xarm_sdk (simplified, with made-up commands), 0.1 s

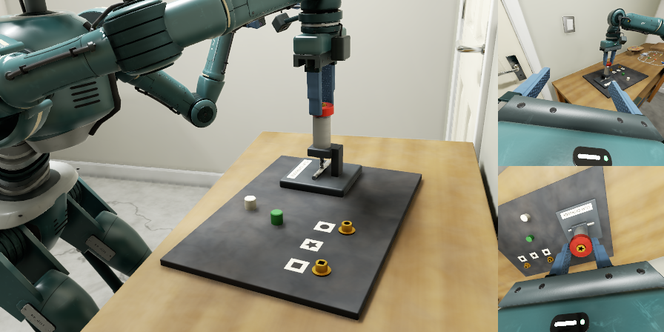R 569 -77 153, 1 0 -100, 38 92 0, 39. L 451 294 269, 66 -75 -8, -73 -62 -27, 110. Base. Camera 591 -880 380, -17 91 -39, 98 16 -6
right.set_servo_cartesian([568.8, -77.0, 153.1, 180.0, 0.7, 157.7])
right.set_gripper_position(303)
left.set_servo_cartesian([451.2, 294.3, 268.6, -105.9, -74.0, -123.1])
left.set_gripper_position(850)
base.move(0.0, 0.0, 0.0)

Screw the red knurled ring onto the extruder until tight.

right.set_servo_cartesian([568.8, -77.1, 149.1, 179.6, 0.4, 129.2])
right.set_gripper_position(257)
left.set_servo_cartesian([451.6, 294.1, 268.6, -106.0, -74.0, -123.0])
